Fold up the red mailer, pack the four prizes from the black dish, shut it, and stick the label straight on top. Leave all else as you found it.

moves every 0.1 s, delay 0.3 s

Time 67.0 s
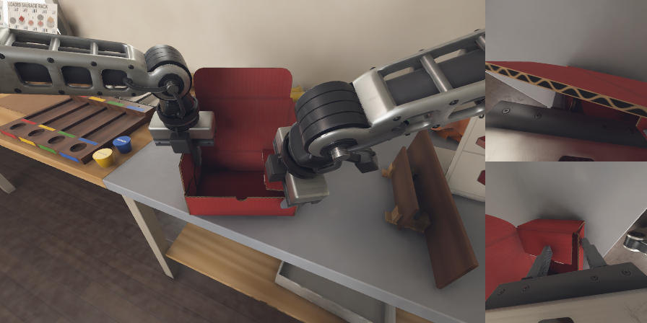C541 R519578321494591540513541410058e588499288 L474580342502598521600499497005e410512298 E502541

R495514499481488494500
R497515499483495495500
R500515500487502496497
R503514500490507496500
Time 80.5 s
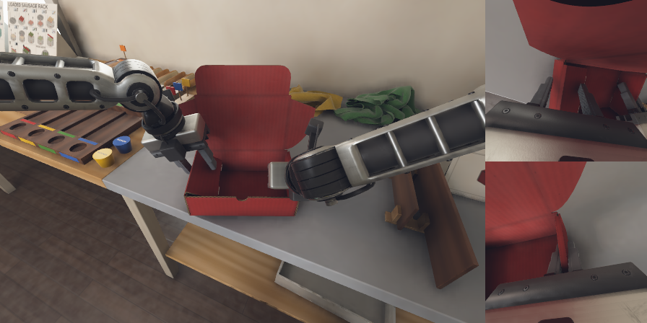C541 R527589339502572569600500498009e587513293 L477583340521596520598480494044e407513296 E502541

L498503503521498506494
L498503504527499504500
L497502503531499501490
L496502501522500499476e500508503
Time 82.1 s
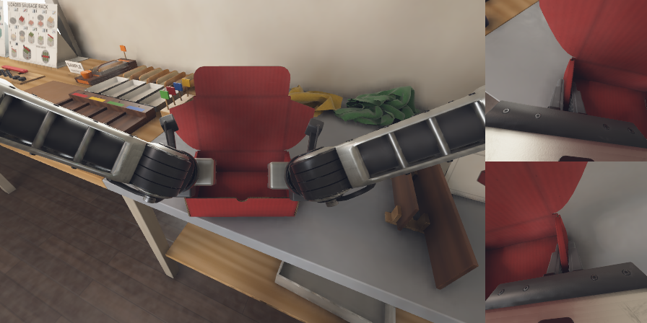C541 R526589339501572570600500498010e588513293 L474586341501570571600500498010e411512298 E502541

R500508501501500497500 L500508500499501503500
R500501501500500500500 L500501501500500500500
hold
hold
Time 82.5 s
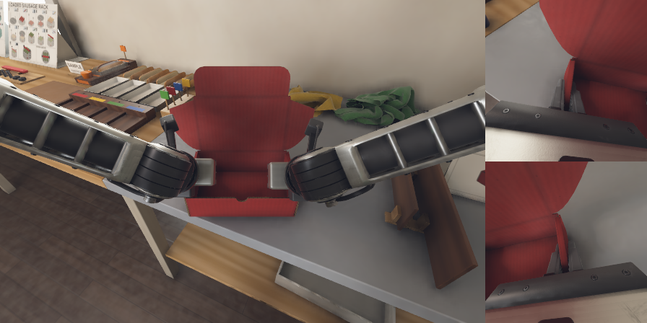C541 R527589340502571570600499498010e587513294 L474587342501570572600501498008e412512299 E502541

hold
hold
hold
R500504501501500499500 L500503500
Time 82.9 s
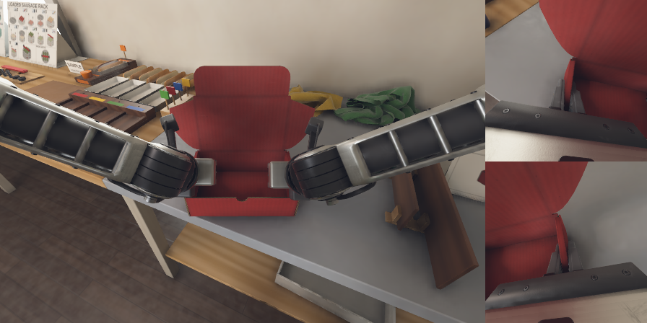C541 R527588339501572569600500498010e588512293 L474586341500570572600501498008e411512298 E502541

R500506501501500498500 L500505500499501501500
R500509502501501497500 L499508500499501502500
R501511502501501497500 L499511500499501503500
R501513502501501497497 L498516500
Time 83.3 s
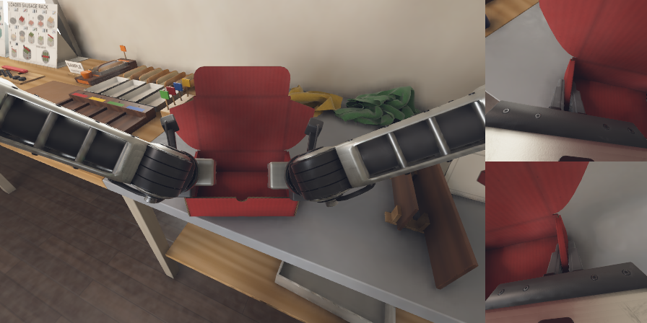C541 R527589340502571570600499499010e587513294 L474587342500570572600501498008e412512298 E502541

R501515501501501497509 L498521499498501504500
R502515502501501496490 L498522499
R501515502501501497510 L498522499498500503510
R501514502501501497504 L498522499498500503506
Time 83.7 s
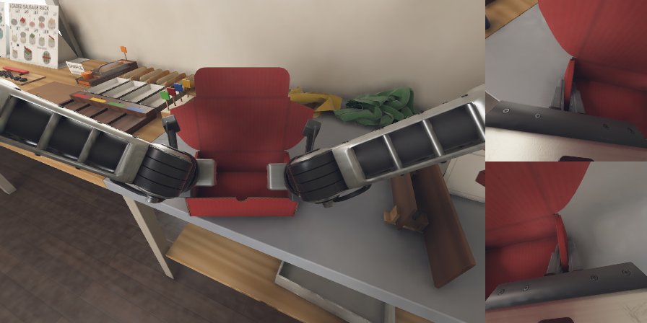C540 R527589341503571571600497499010e586513295 L474587342500570572600502498008e412512299 E502541

hold
hold
hold
hold
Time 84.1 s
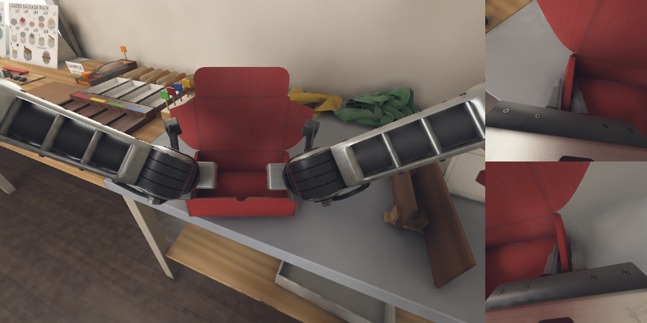C541 R527589340504572569600496499014e586513295 L474589342499572570600503497014e412513300 E502541

R500508502503500502500 L499511501503499500486
R499504502503500504500 L500508499503498498500
R500503502503500503500
hold
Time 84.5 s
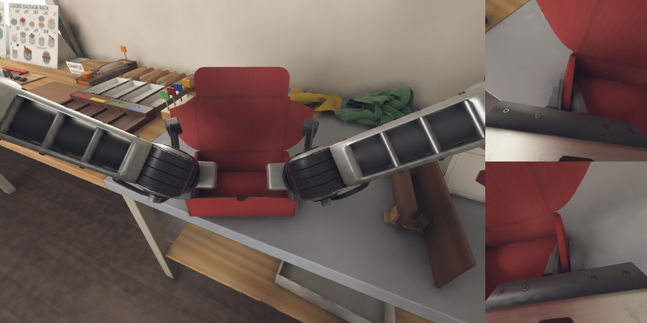C541 R527589340504572569600496499014e586513295 L474589341500572569600503498009e412512299 E502541

hold
L500508499503500501510
R500505502
hold
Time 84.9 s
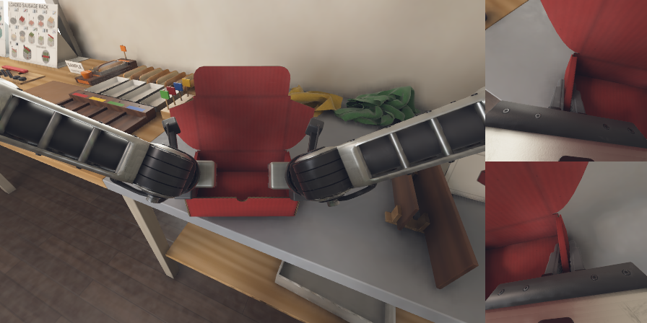C541 R526588340500571570600500499014e588513293 L474589341500572569600501499009e412513299 E502541

L499511499502499503491
L498513500502499504500
hold
L499513500502499502504
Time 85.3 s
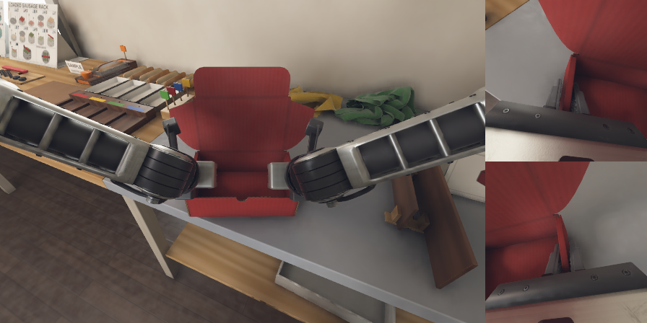C541 R526589340500571570600500499014e588513293 L474589341499572569600502499010e412513299 E502541

hold
L499513500
hold
hold
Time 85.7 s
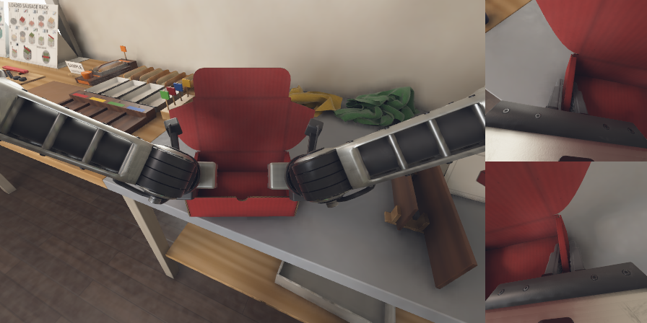C541 R526589340500571571600500499014e588513294 L474589341499572569600503498014e413513299 E502541

hold
R500504502501500499486 L500506500503499499486
R500503502 L501501499503499496500
R500503503501499500500 L501500499
R501502504501500500500 L502499502
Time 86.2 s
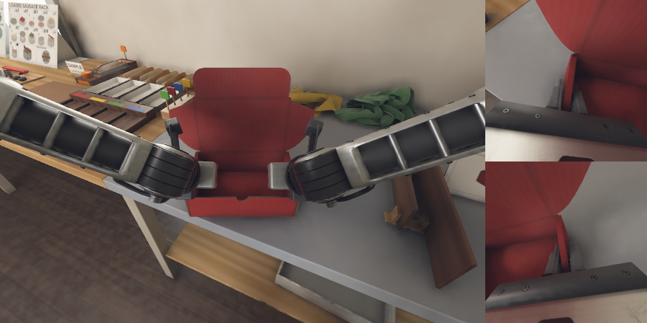C541 R526589340500571570600500499014e588513294 L474589341499573569600503498011e412513299 E502541

R506499513501502500500 L507493513503502500500
R511496523500503500500 L511488525503503500500
R512496524499503500500 L514492530502504499500
R511500519499504499500 L513499528502504498500
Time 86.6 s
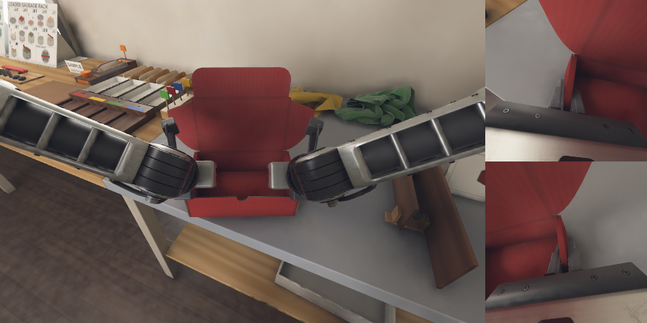C541 R527588341500570571600500500009e588513293 L474589341500572569600500500009e412512299 E502541

R506506513 L508506518
R503508507499501499521 L504508508502501499521
R501506503
hold
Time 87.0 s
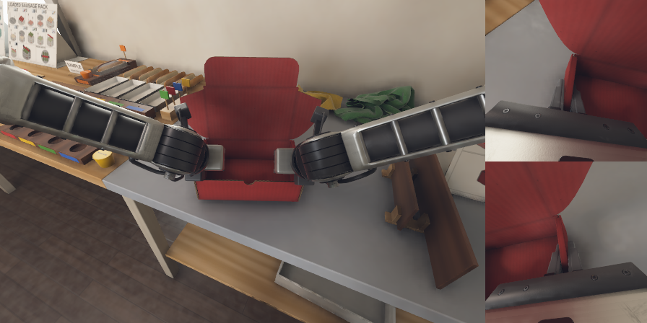C541 R531587349503570572600500495009e590513292 L479587352503572570600500495009e416513300 E502541

L500504500500500500500
hold
hold
hold
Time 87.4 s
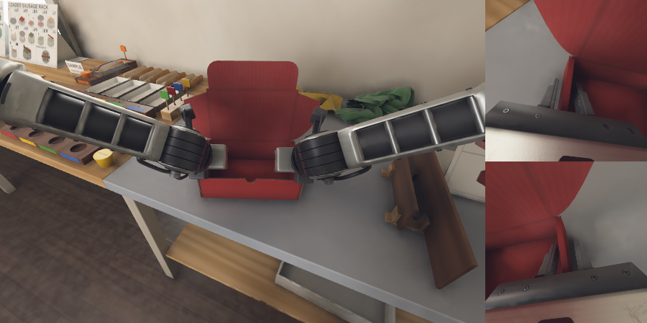C541 R532588351504571571600500495030e589514293 L480588354504571571600500495030e416514301 E502541

R500485489 L499498496e501495499
R500466476 L499493493
R500455470499500500500 L499488492
R501459472493501500500 L499487492
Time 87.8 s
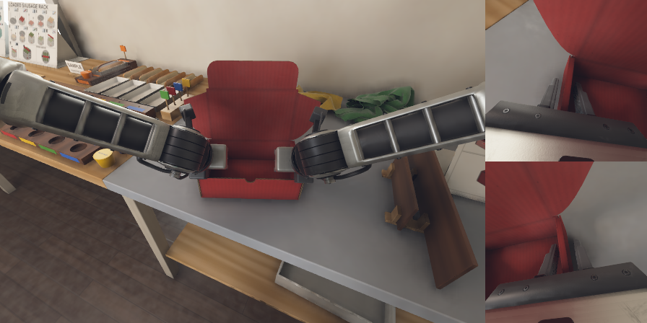C541 R532587348504571570600500495030e590512291 L480588353504571570600500495030e416513300 E502541

R506474479481501500500e514485484 L499488492
R511487484469501501500e513496489 L499488492
R514494486462501502500e508502495 L500488492
R517494486462502503497e503504500 L500487492
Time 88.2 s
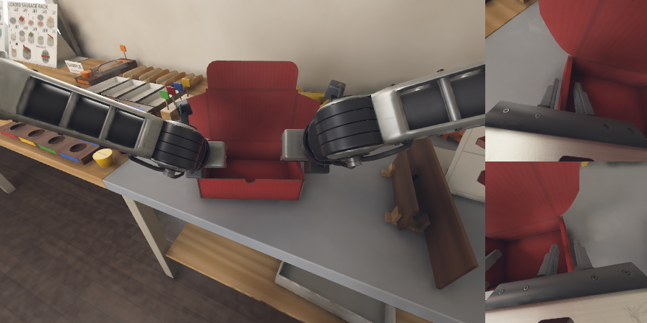C541 R533571338504579561600499495030e595502285 L479583349504571571600500495030e415510299 E502541

R529493482467509504500e510505495 L500488492
R543492479475518504495 L500488492
R555492477486525503500 L500489491
R560493476495529501500 L499488492
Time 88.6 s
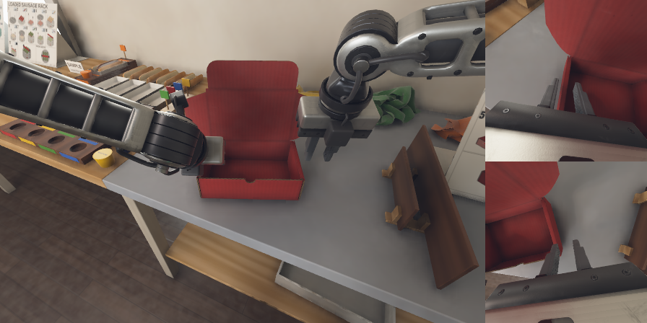C541 R541568331501599513599500489027e599504282 L479577346504571571600500495030e413506297 E502541

R561495473499528500500 L498488492
R560497471500525499500e537512450 L497489492499500500500
R559499468500522499500e533517447 L494491492498500500500
R558499466500520499500e529525446 L491493491497500500500
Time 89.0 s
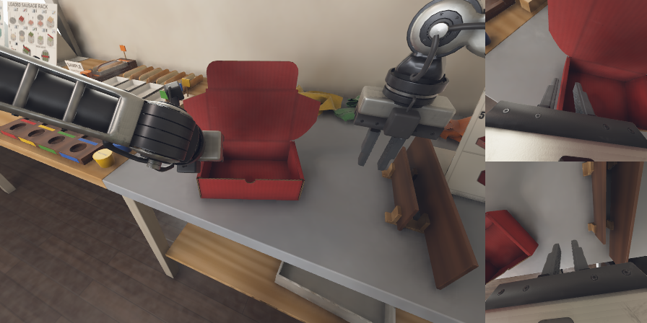C541 R565565320499600500588501452022e614508267 L478572342504571571600500495030e411503295 E502541

R557500465500519499500e524532446 L490494491497500500500
R557501465500518499500 L490494492497500501500
R557501465500518499500 L490494492497500501500
R558500465500518499500 L490494491497500500500
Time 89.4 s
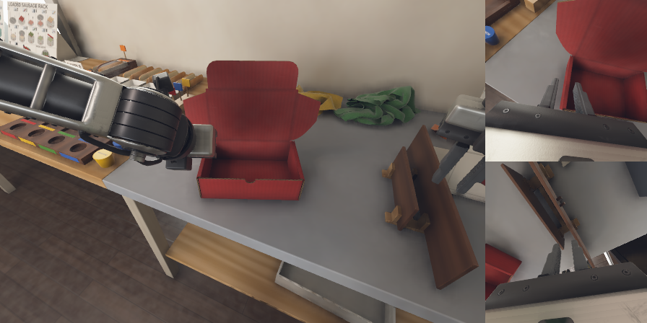C541 R590564306499600500569501428022e627518244 L475569338504573568600500495030e407501291 E502541

R558500465500518498500 L489494491496500500500
R557500465500518498500 L489495492496500500500
R557500465499519499500e495522467 L489496492496500500500
R558501464499519499500e494509467 L489496492496500500500
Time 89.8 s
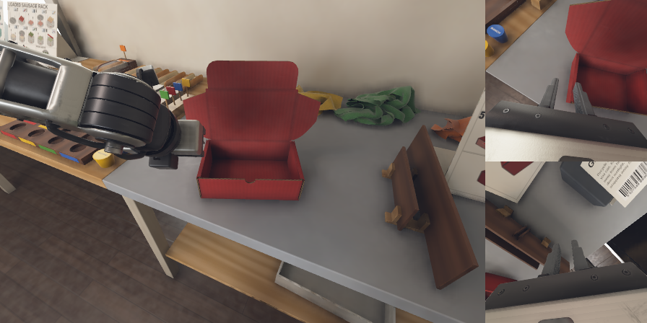C541 R614564290499600500548501413022e629534224 L471566335504577564600500495030e402499287 E502541

R559500464500518497500e494501471 L488495492497500500500
R559500464500518495500e494497474 L488495492497500501500
R559500465499518494500e495490478 L488496492496500501500
R559500465499518494500e496482481 L489495492496500500500
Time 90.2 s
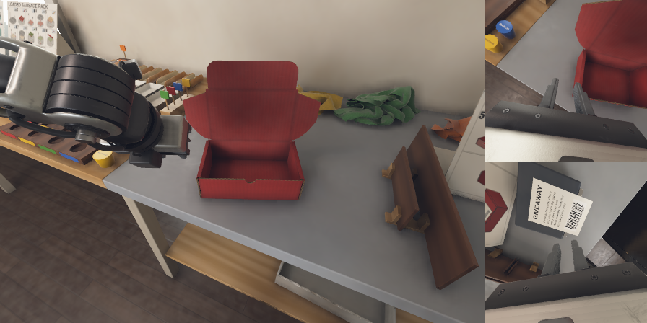C541 R638565275500600500524500403022e627540210 L466564331504580560600499494030e396499282 E502541

R559499465499518494500e496477483 L488495491496499500500
R559499464500518494500 L488495492496499500500
R560500464500518494500 L489496492496500500500
R560500465499518494500 L489496492496500500500
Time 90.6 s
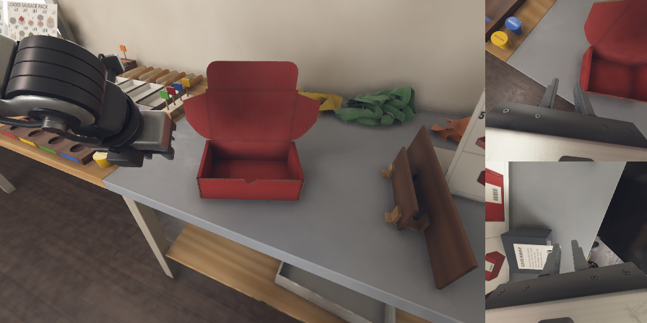C541 R662565259506600498497498400022e625534202 L461562328503583556600500495030e392500277 E502541

R560499465499518494500 L488495491497500501500
R559500466499518494500 L488495492497500501500
R553506469499516494500e506490526 L489495492496500500500
R543514475499513495500 L489495492496500500500
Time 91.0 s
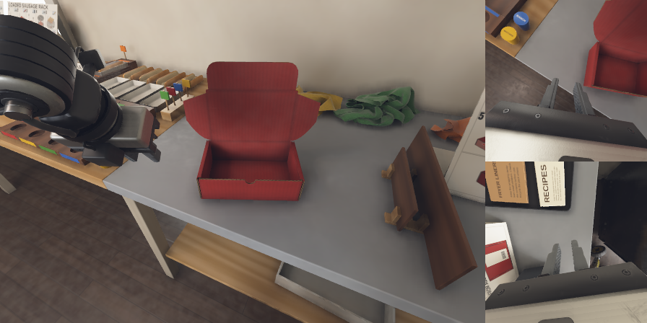C541 R687565243511599495471499404022e625530204 L456560324503586551600500495030e387501272 E502541

R525523485499508496500 L488495492496500500500
R510528495 L488495492496500500500
R503519500 L488496491496500501500
R501507501 L489496492497500501500
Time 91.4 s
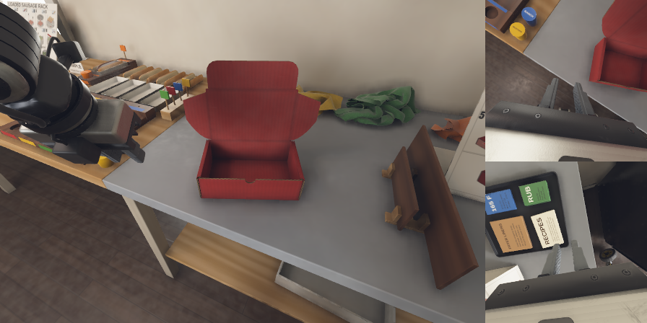C541 R703569233514599493454500411022e628527213 L451558321503588547600500495030e384503268 E502541

L493497495498500500500
hold
hold
hold
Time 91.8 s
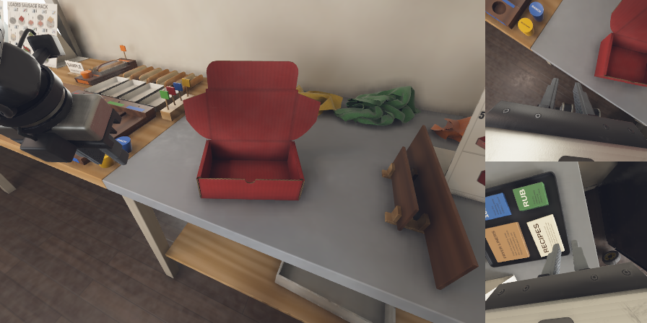C541 R704575232516598492453500411022e628528213 L447556317503591542600500494030e380506263 E502541

R501510499499501499496
R501522498499501498494
R500527498499502498500
R499526498499502499500
R500521499
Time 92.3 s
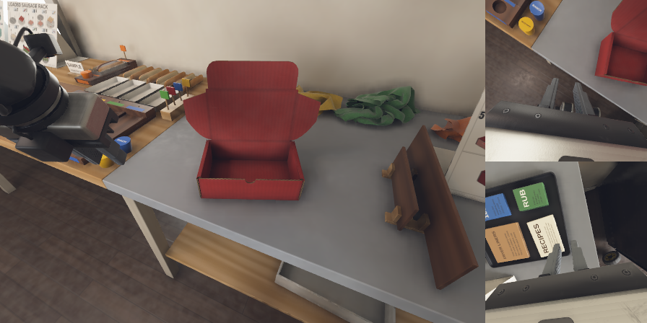C541 R704578232517598491453500412016e628529212 L446556317503591542600500494030e380506263 E502541

R500515499
R500512500
R500511500
R500507501
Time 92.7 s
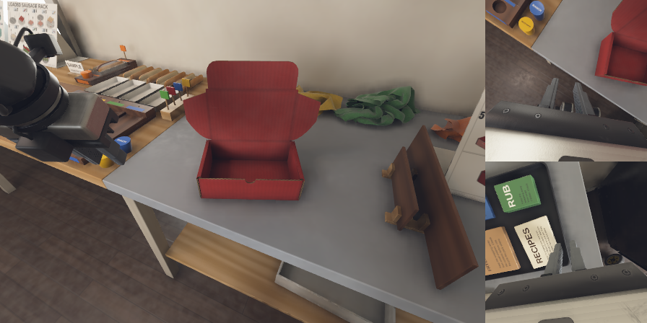C541 R704588231518598489451499413016e627530211 L446556317503591542600500494030e380506263 E502541

R500503500
hold
R500500500500500499484
hold
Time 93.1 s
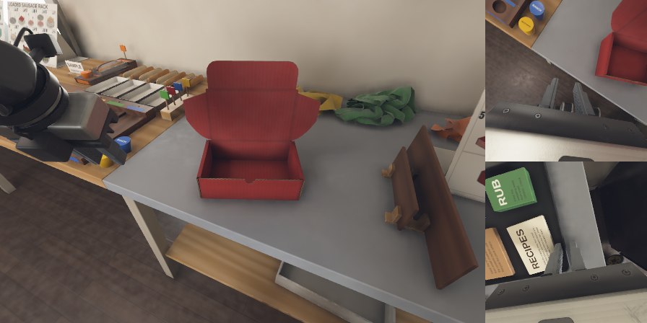C541 R704592231518598489451499413016e627531211 L446556317503591542600500494030e380506263 E502541

hold
hold
hold
hold
